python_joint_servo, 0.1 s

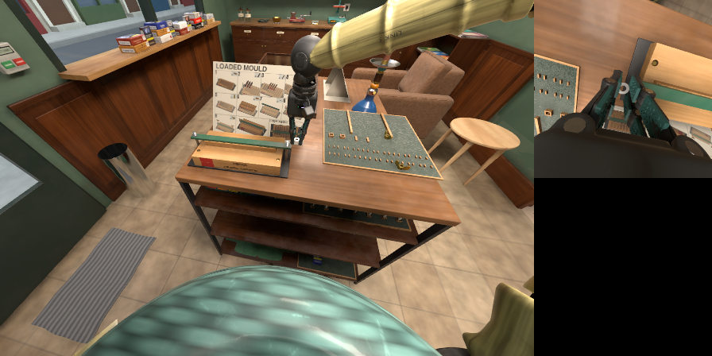R joints 138 24 51 110 129 66 66, 652 -26 134, 1 -1 -100, 7 100 -1, 15. Torso joints 506. Camera 128 10 492, 66 9 -74, 13 -99 0
arm.servo_j([2.410, 0.413, 0.887, 1.914, 2.245, 1.154, 1.154])
arm.gripper.move(0.015)
torso.move(0.506)

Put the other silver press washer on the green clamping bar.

arm.servo_j([2.409, 0.371, 0.912, 1.931, 2.263, 1.129, 1.204])
arm.gripper.move(0.009)
